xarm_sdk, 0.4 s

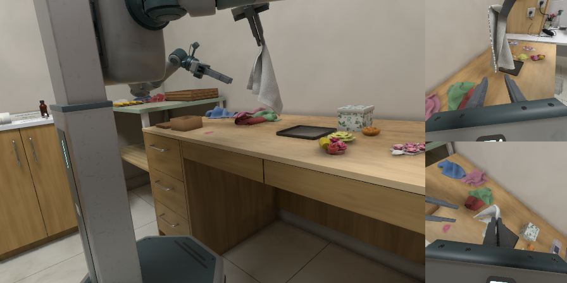R 554 -124 1098, 57 17 -81, 48 -86 16, 5. L 508 34 959, 51 -72 -47, -81 -58 1, 49. Base. Camera -282 -832 962, 60 77 -23, 77 -63 -9
right.set_servo_cartesian([553.9, -124.3, 1097.5, 168.9, -34.7, 35.8])
right.set_gripper_position(33)
left.set_servo_cartesian([508.4, 33.8, 959.3, 178.7, -62.3, -53.3])
left.set_gripper_position(323)
base.move(0.0, 0.0, 0.0)

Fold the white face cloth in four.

right.set_servo_cartesian([556.7, -126.0, 1097.3, 168.6, -34.4, 30.3])
right.set_gripper_position(32)
left.set_servo_cartesian([519.3, 15.6, 952.1, 179.6, -64.4, -52.2])
left.set_gripper_position(276)
